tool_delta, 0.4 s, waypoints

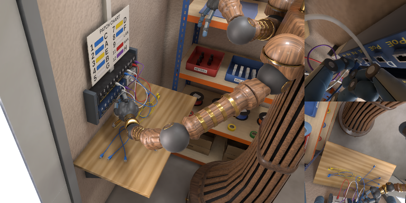R 384 661 1340, 13 97 -20, -71 -5 -70, 195, tips 0 -118 175, 118 0 175, 0 125 171, -125 0 171. L -121 1041 1215, -31 -1 95, -95 -2 -31, 0, tips 0 -21 149, 12 -4 179, 0 24 105, -13 -3 180. Base. Camera 1254, 3 66 75, 100 -5 0

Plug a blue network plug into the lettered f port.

R499500500t500499500i500500500m500500500r500500500 L499506504499500500500t500495493i484505491m500502507r516504491 B500500500
